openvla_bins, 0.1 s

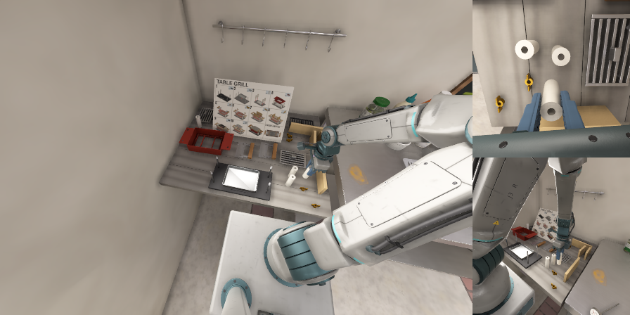R 328 55 702, 0 57 82, 16 -81 56, 25. Base. Camera 716, 0 -57 -82

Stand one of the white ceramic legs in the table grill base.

117 125 114 128 126 125 35 128 128 128
